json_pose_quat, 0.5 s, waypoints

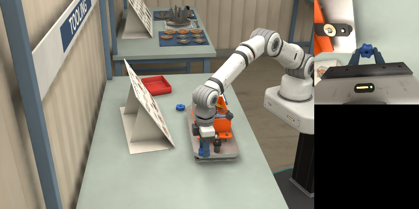R 711 266 97, -1 0 -100, 26 96 0, 41. Camera 1286 1265 905, -32 -82 -47, -92 38 -3
{"arm": {"position": [0.711, 0.266, 0.097], "rotation": [0.004, -0.133, -0.991, 0.001], "gripper": 0.041}}

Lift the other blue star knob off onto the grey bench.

{"arm": {"position": [0.727, 0.277, 0.026], "rotation": [0.002, -0.320, -0.947, -0.003], "gripper": 0.001}}
